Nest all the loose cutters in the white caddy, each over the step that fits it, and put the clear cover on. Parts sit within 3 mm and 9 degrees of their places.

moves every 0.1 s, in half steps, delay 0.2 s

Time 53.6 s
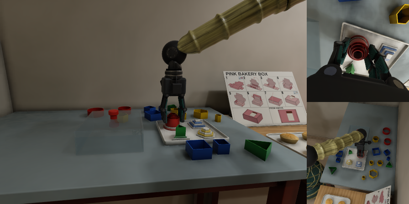C512 R518544396500600500599500513052e618436355

R500500500500500500508
hold
hold
hold
R501496498
R501486498
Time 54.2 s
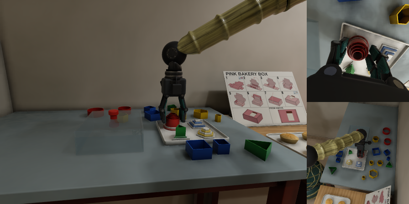C512 R518544396500600500599500513061e618436356

R498474499
R495460503e507490492
R492454506e504490493
R479458518e488492498
R464468532500500500522e467498506
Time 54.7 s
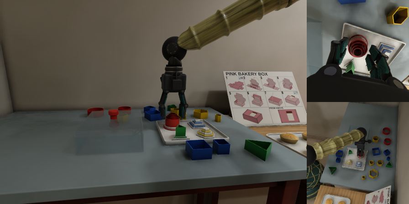C512 R518539396500600500599500513061e619434354

R446484550e444508517
R431492562e425514524
R425500568e415522527
R422506569502500501500e413530526
R420508571e410536525
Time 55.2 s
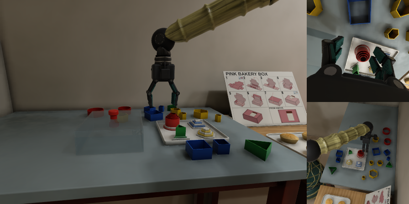C512 R507532407500600499599500513083e608435357

R422510571e408540522
R421510573e405544519
R422510571e402550516
R422510569e401556514
R425514568e400560509
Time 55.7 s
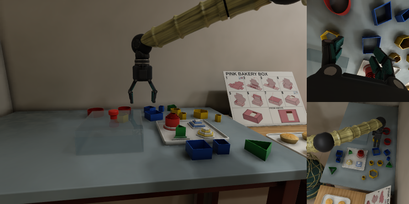C512 R486533426500600499599500513083e582445364

R434518558e408560505
R446522548e420556501
R461522536e441548500
R475522523
R487520513
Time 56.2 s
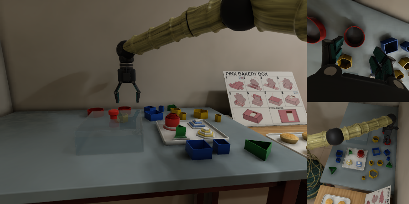C512 R467537443500600499599500513083e557461366

R494514504
R497506501
hold
hold
R500510500
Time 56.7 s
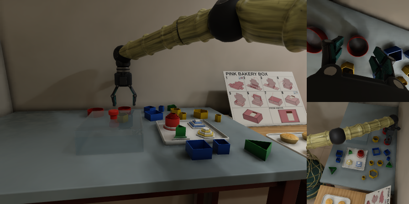C512 R464542446500600500599500513083e551467366

R500518500
R501524498
R501524498
R500518500
R500510500
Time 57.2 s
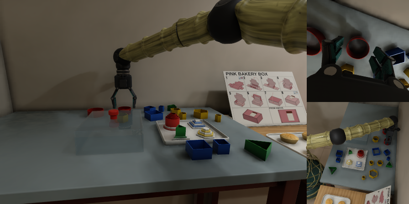C512 R464545446500600500599500513083e551468366

R500504500
hold
R498500499500500500478
hold
hold
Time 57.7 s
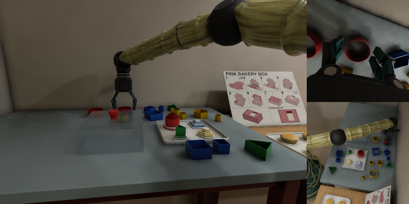C512 R464548446500600500599500513083e551470366

hold
hold
hold
R503486499500500500497
R506474494
R518462483
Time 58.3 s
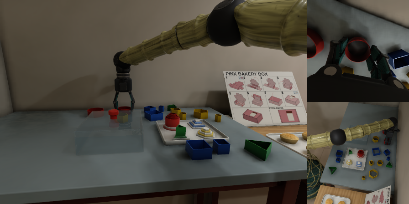C512 R463548446500600500599500513063e550470366

R531462470e552452500
R548462457e578440500
R561468442e594434497
R572472433e602432491
R576476428e601436487
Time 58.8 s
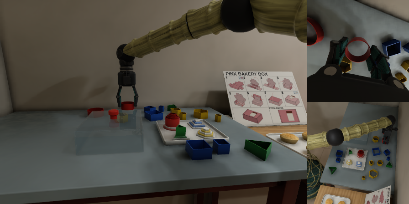C512 R470540440500600500599500513063e562459366

R578480429e600444484
R578482429e597450481
R579482427e594456478
R576480428e590460475
R576482428e589464472
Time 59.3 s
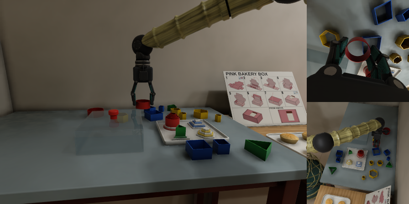C512 R490534422500600501599500513063e589442362

R575484432e585470471
R566488440e574478474
R555494449e560486478
R543500459e545492483
R531504470
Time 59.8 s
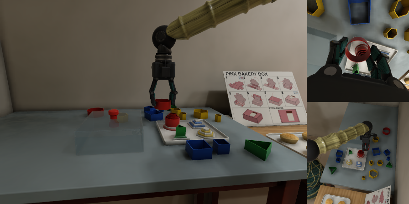C512 R510530403499600501599500513063e613432355

R518508483
R509508492
R503504497
hold
R498500499
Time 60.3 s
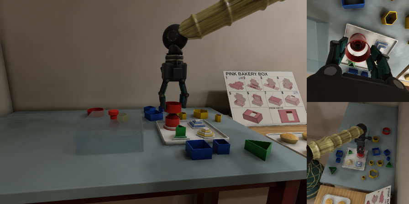C512 R518531396500600500599500513063e621431352

hold
hold
hold
R500510500
R500524500
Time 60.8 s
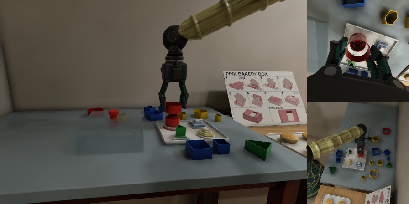C512 R518531396500600500599500513063e621431352

R500536500
R500540500e496518513
R499540497e496518513
R501538498e494516511
R501528498e495512509
